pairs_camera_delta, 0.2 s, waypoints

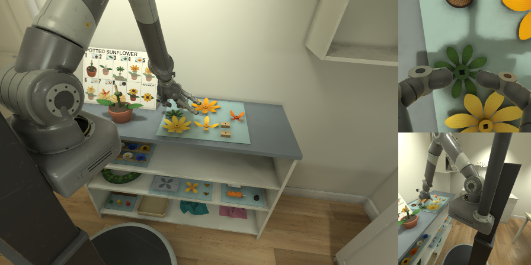R -128 -135 1054, 10 50 86, 97 14 -19, 27, tips 0 -27 158, 30 124 157, 0 24 160, -30 125 157. Base. Camera 608, 5 -79 -62

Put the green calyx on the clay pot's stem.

position x=+0 y=+10 z=+7 rotation rx=-0.4 ry=+0.3 rz=+0.0 thumb thumb_x=+0 thumb_y=+0 thumb_z=-1 index index_x=+0 index_y=+0 index_z=+0 middle middle_x=+0 middle_y=+0 middle_z=+0 ring ring_x=+0 ring_y=+0 ring_z=+0 | base forward=+0 left=+0 turn_left=+0.0
